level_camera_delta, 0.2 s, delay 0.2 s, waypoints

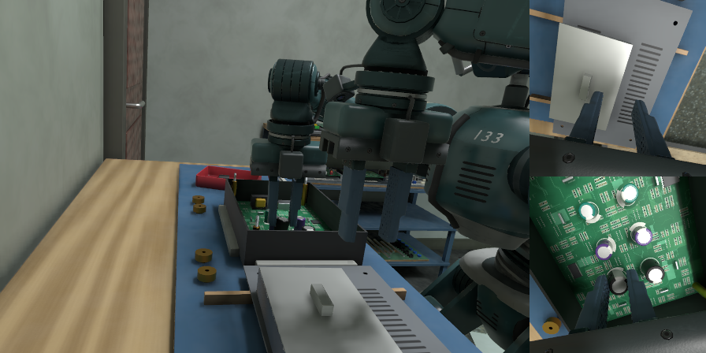R 50 210 587, 3 100 4, 100 -4 8, 21. L 119 136 373, 0 100 0, 98 0 21, 34. Base. Camera 272, 2 24 97, 100 -10 0

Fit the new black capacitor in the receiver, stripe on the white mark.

R499499498503484496479 L500500500501500500499 B500500501
